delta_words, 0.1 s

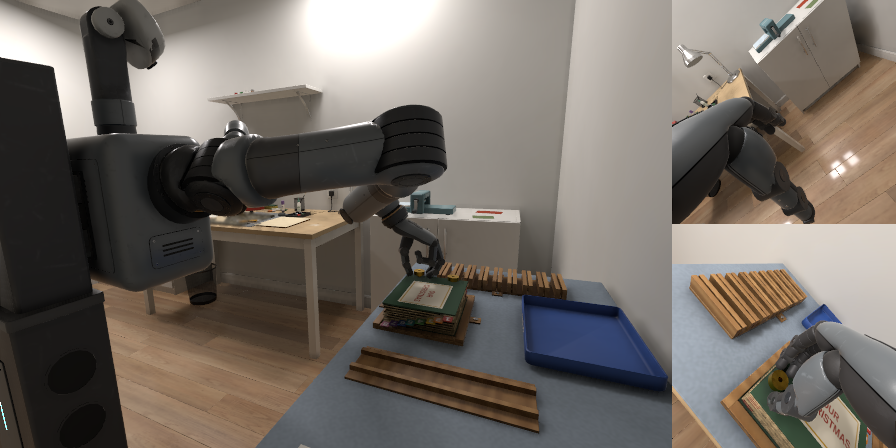R 196 278 808, -1 100 -1, 99 1 -16, 30, tips 17 23 123, 26 70 124, 6 70 125, -13 40 66. L -238 116 1185, 0 100 0, -51 0 -86, 96, tips 17 13 122, 29 -106 123, 6 -107 125, -18 -107 121. Base. Camera 348, -1 19 98, 100 3 0

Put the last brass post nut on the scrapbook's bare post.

R away 1 tipaway 1 ccw 28 close 1t500500500i500500500m500500500r500500500 L right 0 B500500500
